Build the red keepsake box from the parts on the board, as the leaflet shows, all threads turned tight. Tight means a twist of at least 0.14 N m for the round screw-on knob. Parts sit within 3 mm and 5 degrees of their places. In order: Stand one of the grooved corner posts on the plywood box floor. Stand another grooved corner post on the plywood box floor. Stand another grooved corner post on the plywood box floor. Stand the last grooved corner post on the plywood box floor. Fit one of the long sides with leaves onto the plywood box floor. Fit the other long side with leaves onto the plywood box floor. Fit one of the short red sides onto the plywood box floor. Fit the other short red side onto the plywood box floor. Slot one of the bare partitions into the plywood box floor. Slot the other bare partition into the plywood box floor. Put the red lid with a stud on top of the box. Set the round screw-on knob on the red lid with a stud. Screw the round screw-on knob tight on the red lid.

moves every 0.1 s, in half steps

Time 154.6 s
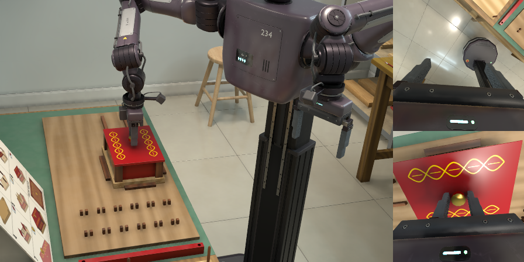C529 R464749675500600500523500403036e457649742 L581673550500600500426500567110e644591593

R500500500500496500500
R500498500500476500500
R501496502500450500500
R502498504500418500500
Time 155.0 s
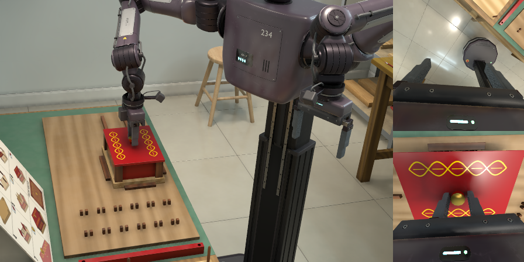C529 R464749675500600500541500409036e457649742 L581673550500600500426500567110e644591593

R502500504500396500500
R501500502498386501500
R500498500498384501500
R500498500500384500500
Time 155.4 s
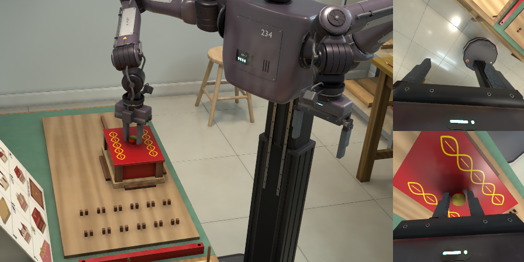C529 R463749675500600499596500471036e458650743 L581673550500600500426500567110e644591593

R503498501500384500500
R503500501500384500500
R501500502500384500500
R501498502498384501500e498494494
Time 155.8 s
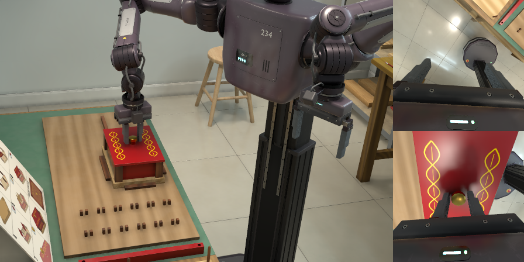C529 R464749675501600500589500546036e457650742 L581673550500600500426500567110e644591593

R501498502498384501500
R500498500499384503500
R503500501501384502500
R503500501500384500500
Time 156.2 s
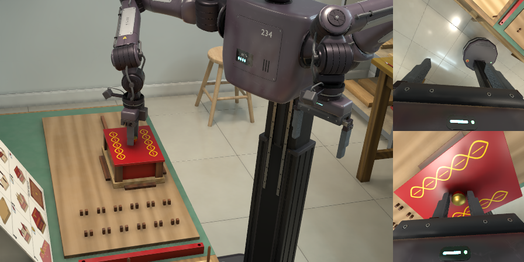C529 R463749675500600500508500600036e457649742 L581673550500600500426500567110e644591593

R500498500500386500500
R500498500500386500500
R503500501500384500500
R503500503498384501500
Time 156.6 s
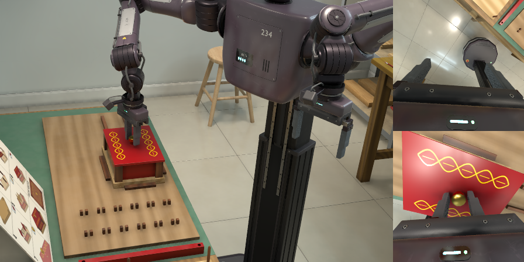C529 R463749675500600500428500569036e457649742 L581673550500600500426500567110e644591593

R503498501498384501500e498496496
R503498501500384500500
R502498499500384500500
R501500502500384500500
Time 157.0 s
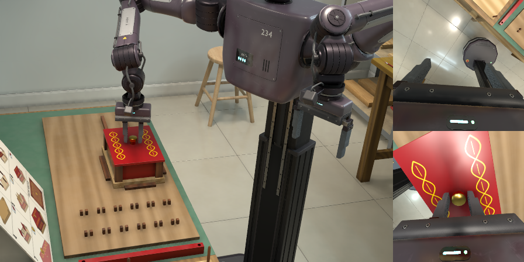C529 R464749675500600500401500487036e457649742 L581673550500600500426500567110e644591593

R501498502500384500500
R503498503500384500500
R503500503500390500500
R501500502498410501500e498494494
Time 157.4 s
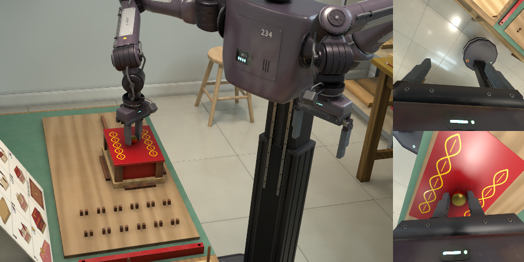C529 R464749675500600500446500416036e457649742 L581673550500600500426500567110e644591593

R500498500498434501494
R500498500500466500500
R503500503502490499500
hold
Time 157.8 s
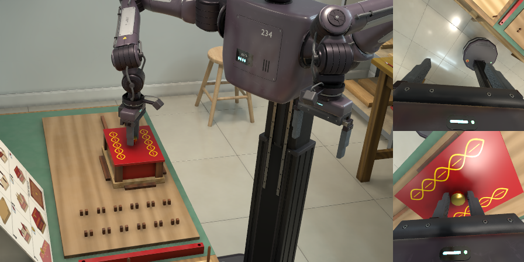C529 R464749675500600500475500403036e457648741 L581673550500600500426500567110e644591593

hold
R501498502500500500494
hold
R501498502498500501494
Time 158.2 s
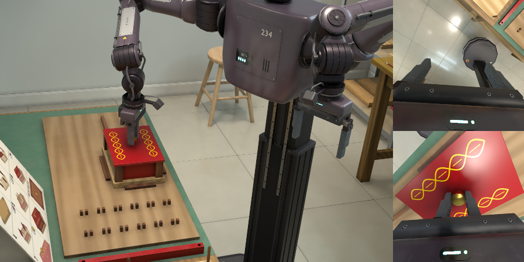C529 R464749675500600500475500403027e457648741 L581673550500600500426500567110e644591593

hold
R503498501500500500494
R502498499500504500500
R502498499500526500500
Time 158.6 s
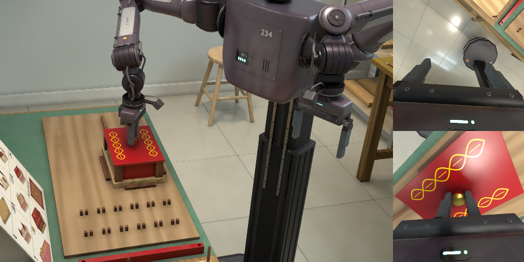C529 R464749675500600500474500403027e457648741 L581673550500600500426500567110e644591593

R503500501500552500500
R503500501500580500500
R502500499500604500500
R500500500500614500500
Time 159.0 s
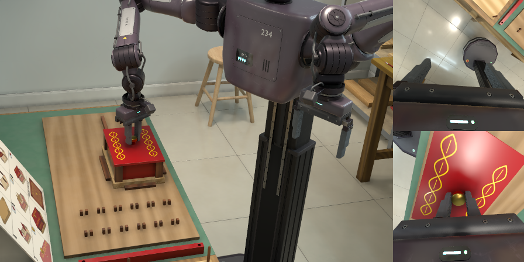C529 R464749675500600500425500434027e457649741 L581673550500600500426500567110e644591593

R501500502500616500500
R501500502500616500500
R501500502500616500500
R501500502500616500500
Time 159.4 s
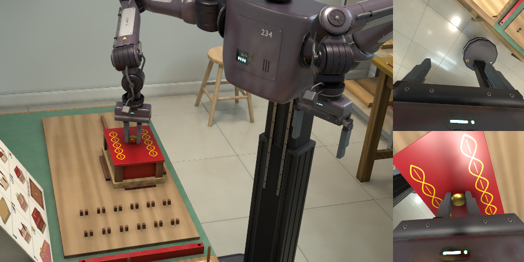C529 R463749675500600500402500518027e457649742 L581673550500600500426500567110e644591593

R501500502500616500500e496496495
R503500501500616500500
R503500501500614500500
R501500502500616500500
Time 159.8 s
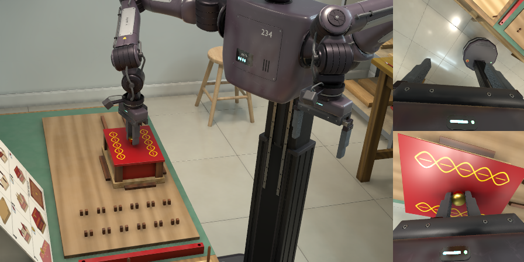C529 R463749675500600500442500582027e457649742 L581673550500600500426500567110e644591593

R503500501500616500500
R503500501500616500500
R503500501500616500500
R503500501500616500500
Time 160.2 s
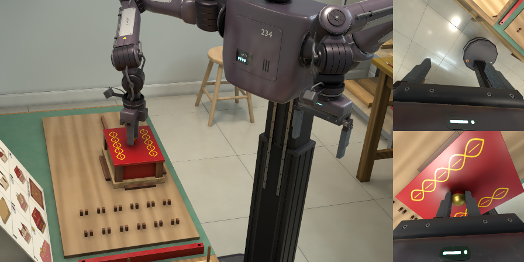C529 R463749675500600500538500593027e457650742 L581673550500600500426500567110e644591593

R503500501500616500500
R503500501500616500500
R503500501500616500500e496498495
R503500501500616500500
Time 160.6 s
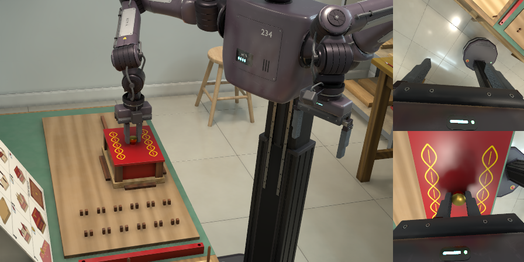C529 R463749675500600500596500529027e457650742 L581673550500600500426500567110e644591593

R502500499500616500500
R503500501500616500500
R503500501500616500500
R502500499500616500500
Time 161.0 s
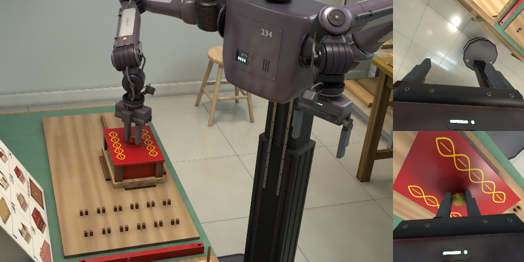C529 R464749675500600500588500453027e457650742 L581673550500600500426500567110e644591593

R502500499500612500500
R503500501500590500500e497498497
R501500502500564500500
R500500500500536500500
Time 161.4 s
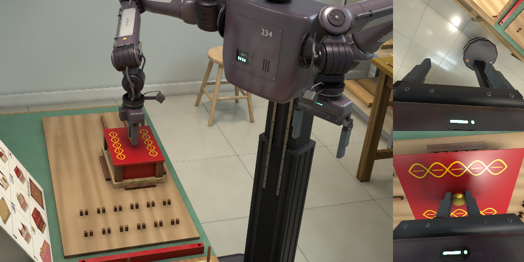C529 R464749675500600500528500404027e457650742 L581673550500600500426500567110e644591593

hold
hold
R503500501500500500510
R503500501500500500508
hold
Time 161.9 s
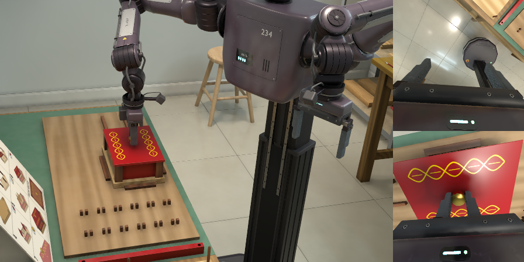C529 R464749675500600500523500403027e457650742 L581673550500600500426500567110e644591593

hold
hold
R501500502
R501500502500496500500
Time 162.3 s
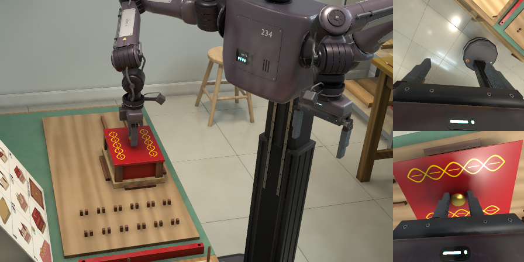C529 R464749675500600500523500403035e457650742 L581673550500600500426500567110e644591593

R501498502498476501500
R501496502498450501500
R501496502500422500500
R502498499500400500500
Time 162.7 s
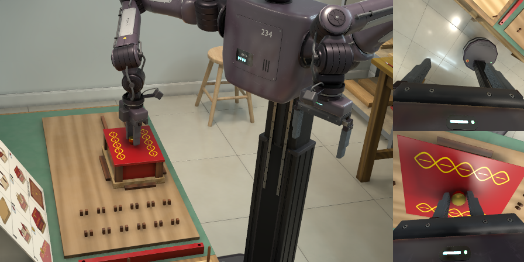C529 R464749675500600500564500423035e458650742 L581673550500600500426500567110e644591593

R502500499500390500500
R501500502500388500500
R501500502500388500500e494494496
R501498502500388500500
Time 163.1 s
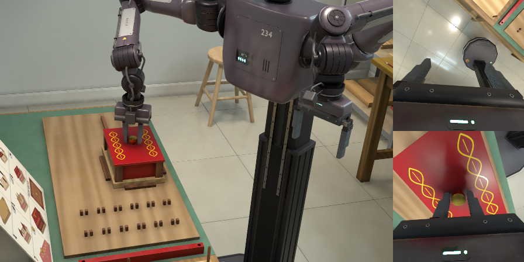C529 R463749675500600500600500499035e457650742 L581673550500600500426500567110e644591593

R500498500498388501500
R503500503498390501500
R503498501500390500500
R501498502501388502500
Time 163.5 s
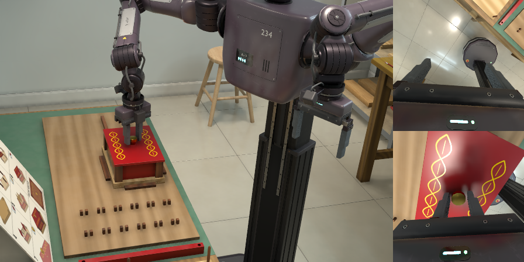C529 R463749675500600500566500575035e457649742 L581673550500600500426500567110e644591593

R500500500498388501500
R502500499500388500500
R503498501500388500500
R501498502498388501500e498494496
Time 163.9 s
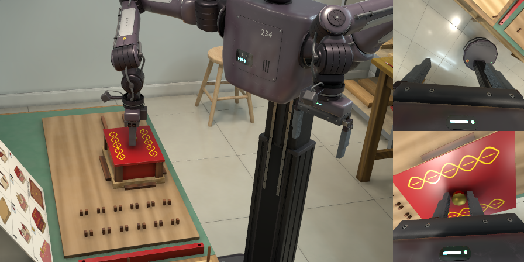C529 R463749675501600500486500599035e457650742 L581673550500600500426500567110e644591593

R501498502498388501500
R502498499500388500500
R503500503500390500500
R501500502498390501500
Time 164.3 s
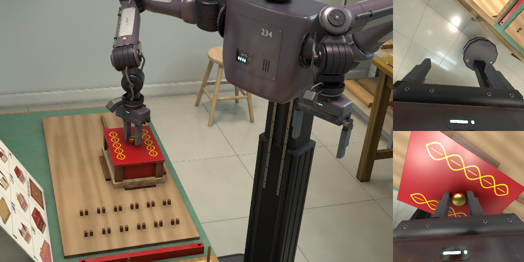C529 R464749675501600500422501563035e457649742 L581673550500600500426500567110e644591593

R501500502498388501500
R503498501500392500500
R503498501500412500500
R503498501500436500494
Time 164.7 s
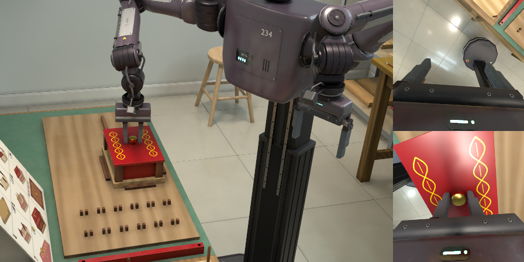C529 R464749675501600500401501484035e457649742 L581673550500600500426500567110e644591593

R501500502500466500500
hold
R503498501500500500494
R503498501
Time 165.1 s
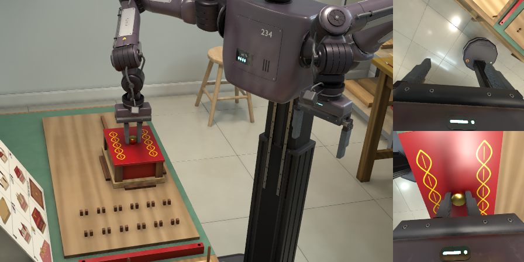C529 R464749675501600500403501475027e457649742 L581673550500600500426500567110e644591593

hold
R501498502498504501500
R501498502500518500494
R503500501500538500500
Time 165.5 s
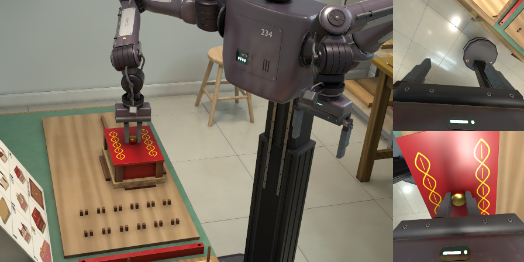C529 R463749675501600500401501485027e457649742 L581673550500600500426500567110e644591593

R502500499501560502500e492496492
R502502499500576500500
R503502501500584500500
R503504501500586500500
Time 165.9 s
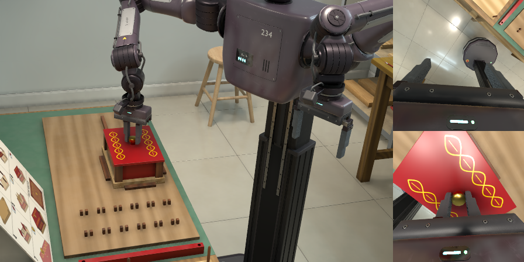C529 R463749675500600500409500542027e457649742 L581673550500600500426500567110e644591593

R501504502500586500500
R501504502500586500500
R503504501500586500500
R503504501500586500500
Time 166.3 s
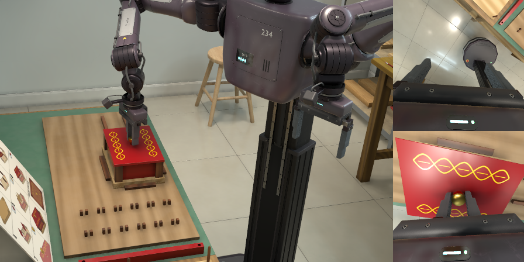C529 R463749675500600500454500589027e457649742 L581673550500600500426500567110e644591593

R503504501500586500500
R503504501500586500500
R503504501500586500500
R503504501500586500500e496498495
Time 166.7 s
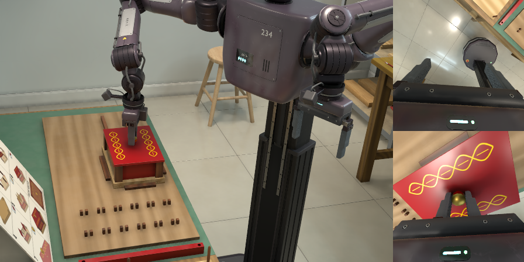C529 R463749675500600500518500598027e457650742 L581673550500600500426500567110e644591593

R503504501500580500500
R501502502500572500500
R501502502500562500500
R501502502500548500500
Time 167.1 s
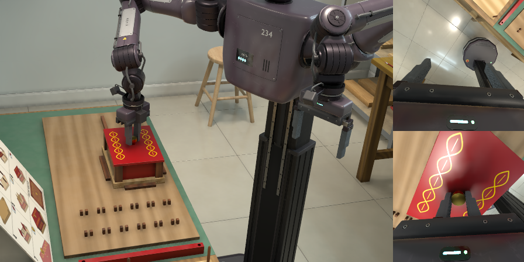C529 R463749675500600500563500577027e457649742 L581673550500600500426500567110e644591593

R501502502500534500500
R501502502500522500500
hold
R501502502500504500500
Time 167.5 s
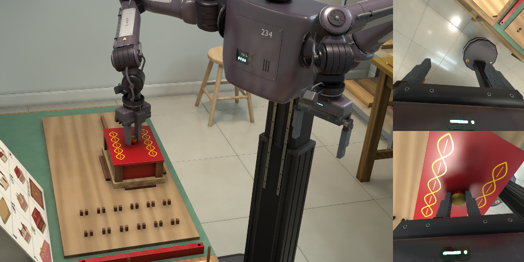C529 R463750675500600500573500569027e457650742 L581673550500600500426500567110e644591593

hold
hold
R502502504500502500513
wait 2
R501502502500500500500
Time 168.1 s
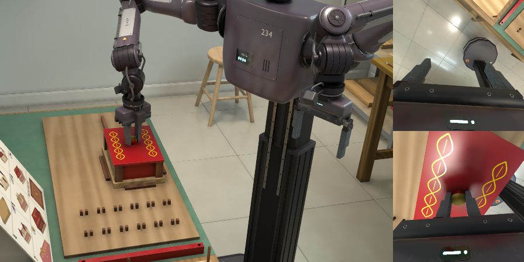C529 R463750675500600500573500568034e457650742 L581673550500600500426500567110e644591593

hold
hold
hold
hold
R503484501
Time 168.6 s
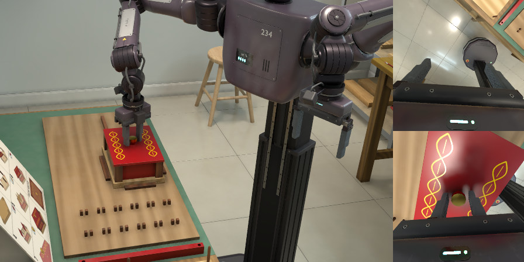C529 R463750675500600500573500568040e457650742 L581673550500600500426500567110e644591593

R503464501
R505438491
R509420475
R519426442e468488444
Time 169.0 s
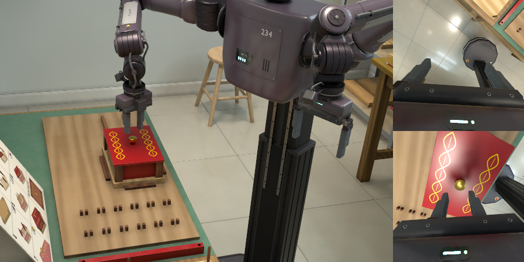C529 R465735671500600499573501568040e457648743 L581673551500600500426500567110e644591593

R529444414e450484404
R529462410e455474393 Le497502497
R526476422e470466400
R520484444e482468427
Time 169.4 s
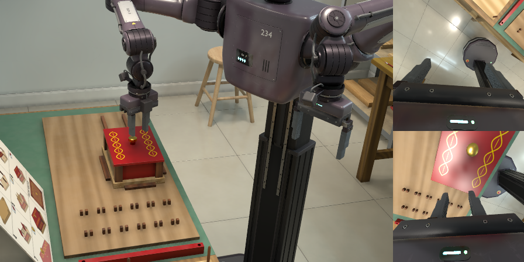C529 R470728652500600500573500568040e449642721 L581673550500600500426500567110e644591593

R513492469e492474456
R508496488e497482477
R503498497e499488487
hold
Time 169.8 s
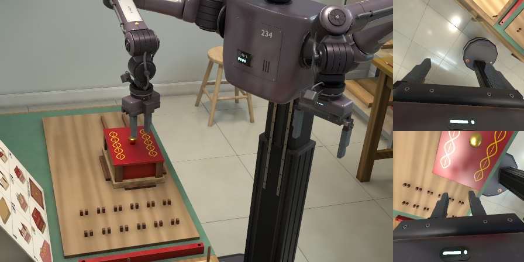C529 R472727649500600500573500568040e448638715 L582673551500600500426500567110e644592593

R500500500
hold
hold
hold
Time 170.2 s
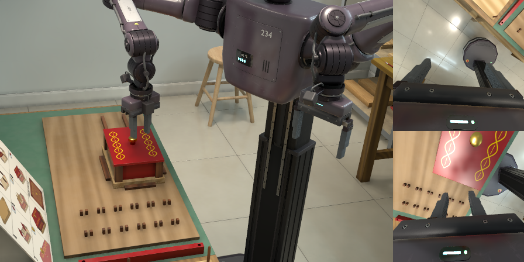C529 R471727649500600500573500568040e448638715 L581673550500600500426500567110e644592593

hold
hold
hold
hold
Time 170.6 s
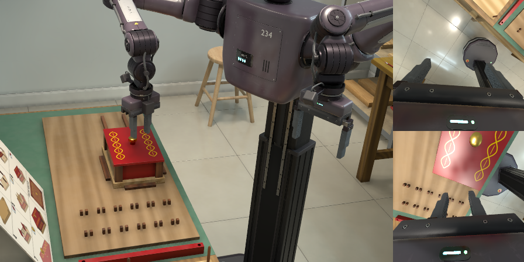C529 R471727649500600500573500568040e448638715 L581673550500600500426500567110e644592593

hold
hold
hold
hold
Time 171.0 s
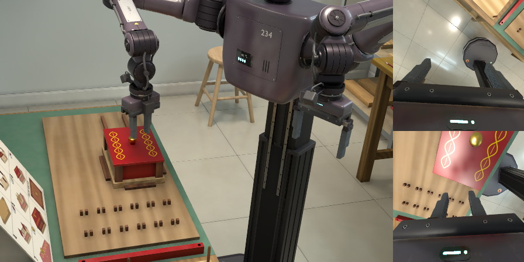C529 R471727649500600500573500568040e448638715 L581673550500600500426500567110e644592593

done
